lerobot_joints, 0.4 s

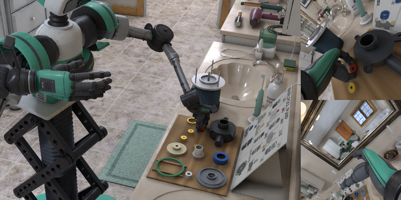R joints 20 51 40 117 -80 67 -111, 425 -334 585, 31 95 -4, 95 -31 6, 96, tips 15 -12 123, 21 106 124, 4 106 125, -13 107 122, -28 104 102. L joints 67 54 -92 92 43 -93 134, 470 367 25, 0 3 -100, -5 -100 -3, 26, tips 15 -22 125, 24 -63 125, 7 -64 125, -10 -41 65, -21 -40 58. Torso joints 284. Base. Camera 1015 -1106 1077, -41 75 -51, 87 50 4
{"right_j1.pos": 20.3, "right_j2.pos": 51.4, "right_j3.pos": 39.6, "right_j4.pos": 116.9, "right_j5.pos": -80.1, "right_j6.pos": 67.3, "right_j7.pos": -111.4, "right_grip.pos": 100, "right_thumb_x.pos": 14.9, "right_thumb_y.pos": -12.0, "right_thumb_z.pos": 123.1, "right_index_x.pos": 21.1, "right_index_y.pos": 105.6, "right_index_z.pos": 124.2, "right_middle_x.pos": 3.9, "right_middle_y.pos": 106.3, "right_middle_z.pos": 125.3, "right_ring_x.pos": -12.5, "right_ring_y.pos": 106.7, "right_ring_z.pos": 121.6, "right_little_x.pos": -28.1, "right_little_y.pos": 104.4, "right_little_z.pos": 102.2, "left_j1.pos": 67.4, "left_j2.pos": 53.5, "left_j3.pos": -91.7, "left_j4.pos": 91.7, "left_j5.pos": 43.1, "left_j6.pos": -93.3, "left_j7.pos": 134.1, "left_grip.pos": 27, "left_thumb_x.pos": 14.8, "left_thumb_y.pos": -22.2, "left_thumb_z.pos": 124.7, "left_index_x.pos": 23.6, "left_index_y.pos": -62.8, "left_index_z.pos": 125.4, "left_middle_x.pos": 6.6, "left_middle_y.pos": -63.5, "left_middle_z.pos": 125.4, "left_ring_x.pos": -10.3, "left_ring_y.pos": -40.5, "left_ring_z.pos": 64.9, "left_little_x.pos": -21.3, "left_little_y.pos": -39.6, "left_little_z.pos": 58.4, "t1.pos": 283.7, "forward.pos": 0.0, "left.pos": 0.0, "turn_left.pos": 0.0}

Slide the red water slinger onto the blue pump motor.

{"right_j1.pos": 20.3, "right_j2.pos": 51.3, "right_j3.pos": 39.7, "right_j4.pos": 116.8, "right_j5.pos": -80.1, "right_j6.pos": 67.4, "right_j7.pos": -111.5, "right_grip.pos": 100, "right_thumb_x.pos": 14.9, "right_thumb_y.pos": -12.0, "right_thumb_z.pos": 123.1, "right_index_x.pos": 21.1, "right_index_y.pos": 105.6, "right_index_z.pos": 124.3, "right_middle_x.pos": 3.9, "right_middle_y.pos": 106.3, "right_middle_z.pos": 125.3, "right_ring_x.pos": -12.6, "right_ring_y.pos": 106.7, "right_ring_z.pos": 121.6, "right_little_x.pos": -28.1, "right_little_y.pos": 104.3, "right_little_z.pos": 102.2, "left_j1.pos": 68.7, "left_j2.pos": 55.0, "left_j3.pos": -90.6, "left_j4.pos": 94.3, "left_j5.pos": 43.7, "left_j6.pos": -95.9, "left_j7.pos": 133.3, "left_grip.pos": 10, "left_thumb_x.pos": 15.7, "left_thumb_y.pos": -36.9, "left_thumb_z.pos": 122.0, "left_index_x.pos": 22.7, "left_index_y.pos": -55.9, "left_index_z.pos": 123.6, "left_middle_x.pos": 5.6, "left_middle_y.pos": -57.6, "left_middle_z.pos": 123.4, "left_ring_x.pos": -10.3, "left_ring_y.pos": -40.5, "left_ring_z.pos": 60.8, "left_little_x.pos": -20.6, "left_little_y.pos": -40.1, "left_little_z.pos": 54.9, "t1.pos": 283.7, "forward.pos": 0.0, "left.pos": -0.2, "turn_left.pos": 0.0}
